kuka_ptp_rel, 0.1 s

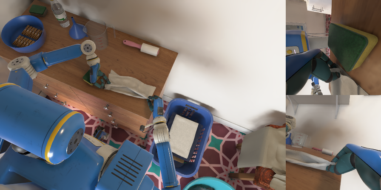R joints -17 46 -15 132 21 -15 45, 455 -156 831, 47 60 -65, 81 0 59, 0, tips 19 35 126, 17 50 125, 6 45 63. L joints 42 52 -46 101 114 -90 -152, 435 94 819, 8 -70 -71, 99 -5 15, 5, tips 15 -32 125, 15 -61 126, 6 -44 74. Torso joints 525. Base. Camera 104 -253 1791, 34 14 -93, 41 -91 2

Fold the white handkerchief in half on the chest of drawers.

L: PTP_REL {A1 0.07, A2 -0.13, A3 -0.01, A4 0.04, A5 -0.05, A6 0.04, A7 0.18}
L: GRIP(4.5)
L: SET_thumb({thumb_x 0.0, thumb_y -3.1, thumb_z 0.0})
L: SET_index({index_x 0.6, index_y 3.3, index_z 0.0})
